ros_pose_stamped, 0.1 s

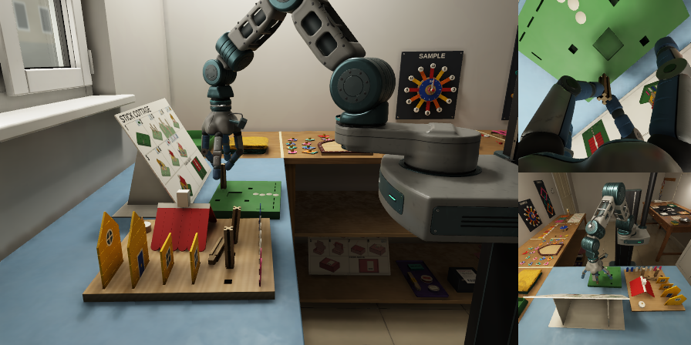R 565 -254 94, 2 0 -100, 100 1 2, 9, tips 0 -15 156, 98 0 156, 0 13 157, -97 0 156. Base. Camera 376 774 382, 8 -95 -29, -100 -8 -1
pose: {position: {x: 0.5653, y: -0.2535, z: 0.0939}, orientation: {x: 0.703, y: 0.711, z: 0.006, w: 0.005}}
gripper: {position: 0.0089}
thumb: {thumb_x: 0.0000, thumb_y: -0.0146, thumb_z: 0.1562}
index: {index_x: 0.0980, index_y: 0.0000, index_z: 0.1556}
middle: {middle_x: 0.0000, middle_y: 0.0133, middle_z: 0.1569}
ring: {ring_x: -0.0973, ring_y: 0.0000, ring_z: 0.1558}
base: {forward: 0.0000, left: 0.0000, turn_left: 0.000}

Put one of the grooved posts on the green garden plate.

pose: {position: {x: 0.5653, y: -0.2536, z: 0.0939}, orientation: {x: 0.703, y: 0.711, z: 0.006, w: 0.005}}
gripper: {position: 0.0000}
thumb: {thumb_x: 0.0000, thumb_y: 0.0033, thumb_z: 0.1463}
index: {index_x: 0.0977, index_y: 0.0000, index_z: 0.1558}
middle: {middle_x: 0.0000, middle_y: -0.0143, middle_z: 0.1380}
ring: {ring_x: -0.0975, ring_y: 0.0000, ring_z: 0.1553}
